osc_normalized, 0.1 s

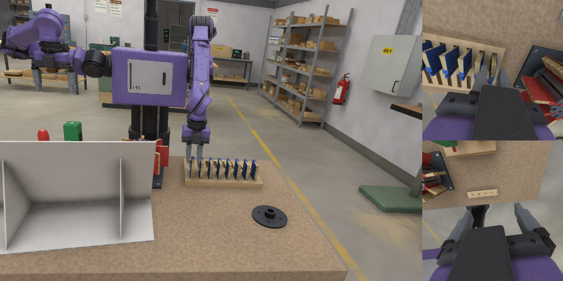R 370 -318 289, 0 0 -100, 0 -100 0, 94. L 517 165 94, -2 0 -100, -7 -100 1, 27. Base. Camera 1401 19 515, -91 21 -36, 18 98 10

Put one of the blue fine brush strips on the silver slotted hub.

[0.000, 0.000, 0.000, 0.000, 0.000, 0.000, -1.00, 0.000, 0.000, -0.009, 0.000, 0.000, 0.000, 0.43, 0.000, 0.000, 0.000]
